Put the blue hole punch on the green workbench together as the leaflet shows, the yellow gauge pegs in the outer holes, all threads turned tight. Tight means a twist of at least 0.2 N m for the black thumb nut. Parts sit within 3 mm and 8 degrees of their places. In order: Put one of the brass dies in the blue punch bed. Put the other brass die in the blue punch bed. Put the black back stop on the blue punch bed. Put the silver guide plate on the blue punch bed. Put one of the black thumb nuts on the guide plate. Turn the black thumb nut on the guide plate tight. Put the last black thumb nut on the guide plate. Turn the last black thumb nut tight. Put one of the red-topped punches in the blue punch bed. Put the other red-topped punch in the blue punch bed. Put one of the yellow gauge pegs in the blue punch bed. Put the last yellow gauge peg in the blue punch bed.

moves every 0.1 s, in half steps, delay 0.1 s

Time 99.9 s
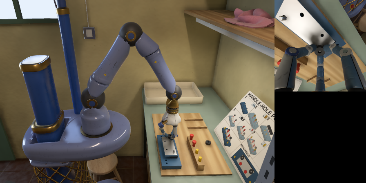C527 R538666456500600500482500598020t500481645i514509645m484510645e491537458

R499498498501618502500t500519490i478485484m523484484
R499498498501618502500e498506538
R497498499500616500500
R497498499498616501500
R496498497501618502500
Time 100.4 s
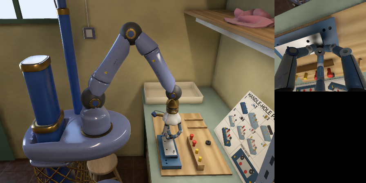C527 R538666456500600500574500568020t500481645i514509645m484510645e490538467

R497498499501618502500
R496498497500616500500
R497498499500616500500e498512543
R496498500501618502500t500518490i479485484m521483484
R496498500501618502500
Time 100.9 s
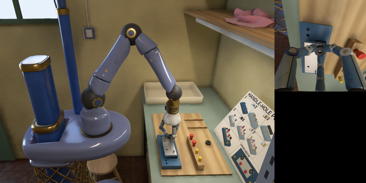C527 R539666455500600500588500453020t500481645i514509645m484510645e490541477

R496498500500616500500
R496498500498616501500
R496498500499616503500t500519490i477485484m522483484e499524549
R496498502501618502500t500520489i477485483
R496498502500618500500i476485483m522482484
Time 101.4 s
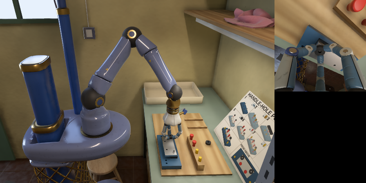C527 R539666455500600500497500400020t500481645i515509645m485510645e491546488

R496498502500616500500e498530547
R496498502500616500500i477485483
R498500501499618503500
R498500501499618503500t500515493i483489490m516487490
R498498501500616500500t500505498i495497498m505496498
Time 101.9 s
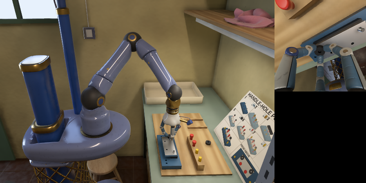C527 R538666455500600500409500459020t500481645i514509645m484509645e491554500

R498498501500606500500t500499500i501500500m500501500e500534533
R500500500500564500500i501501500m499501500
Rt500499499i501501499m499501499
Ri500501499m498500499
Rt500499500
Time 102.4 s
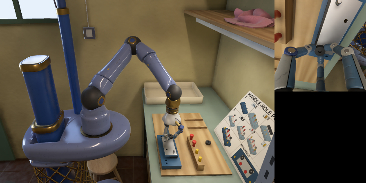C527 R538666455500600500402500519026t500478645i517510645m483512645e491561506

Rt500497500i502502500m497500500
Rt500495501i506504501m495502501
Rt500495501i506504501m495503501
Ri505503501m496502501
Rt500498501
Ri502501501m498501501
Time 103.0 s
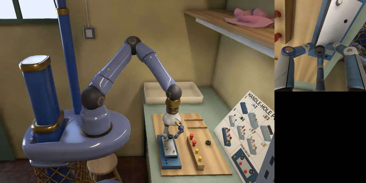C527 R538666455500600500402500519039t500473646i523514646m477514646e491561506

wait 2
R500500500500454500500t500503500i498498500m502499500
R500500500500408500500t500504499i496497499m504497499
R500498500500392500500t500511496i486492494m514492494
R500498500500390500500t500502499i498499499m502499499e496470469
R500498500500390500500t500498501i503502502m498502502
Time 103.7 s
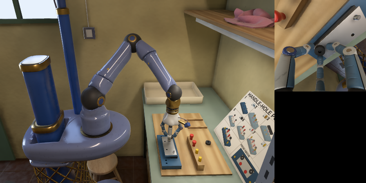C527 R538666455500600500406500465029t500477645i519511645m480511645e491556501

R500498500500390500500t500496502i506503503m494504503
R500498500502390499500m497502502
R500498500502390499500e500474462
R500498500500390500500
R500500500500392500500
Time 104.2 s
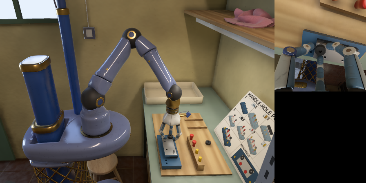C527 R538666455500600500484500401036t500474647i522513647m478513647e491548491

R500500500500392500500
R500498500500390500500
R500498500500390500500
R500500500502390499500
R500500500502392499500e502488466
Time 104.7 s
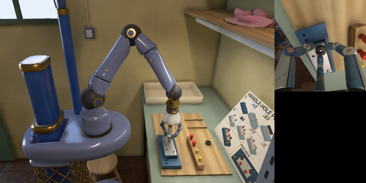C527 R538666455500600499578500437036t500474647i522513647m478513647e490542480

R500498500500392500500
R500500500500390500500
R499500498500398500500
R499500498500438500500
R498498501500478500500
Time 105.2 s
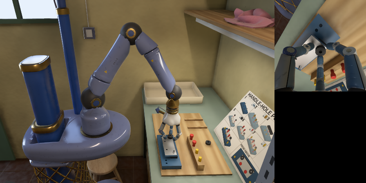C527 R538666455500600500597500525036t500474647i522513647m478513647e490539470

hold
R500500500
hold
hold
R499500503t500503500i498498500m503498500
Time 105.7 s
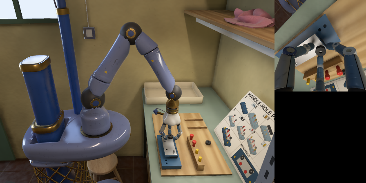C527 R538666455500600500591500542036t500474647i522513647m478513647e490539469

Rt500505500i496497500m505497500
R500500500t500505500i496497500m505497500
Rt500505500i495498500m505497500
Rt500505500i495498500m501499499
Rt500501500i495498500m500500499
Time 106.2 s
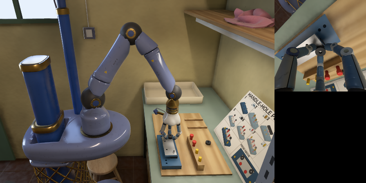C527 R538666455500600500591500542025t500480647i518510647m482511648e490539469

Rt500502499i498499499m504498498
Rt500514493i484490490m520489490
Rt500524487i473484481m531482480
R500500500t500524487i472484480m531482479
R500500500500508500500t500524486i472485479m530482478
R500498500500544500500i471485479m531481478
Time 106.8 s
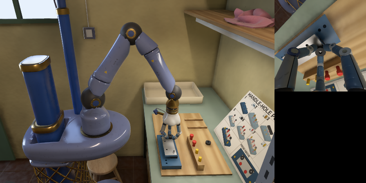C527 R538666456500600500591500542020t500483646i515508646m484510646e491539469

R500498500500582500500
R498500501500600500500t500525485i468486477m531479476e499510536
R498500501500604500500t500528483i465485473m533476472
R500498500500604500500t500530480i461484468m536474467
R499500498500604500500
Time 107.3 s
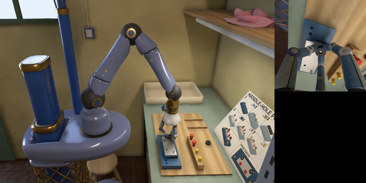C527 R538666456500600500598500481019t500484646i516506646m485512646e490541476

R497500499500604500500e499516540
R497500499500604500500
R497500499500604500500
R497500499500604500500i460485468m535473467
R497500499501604502500
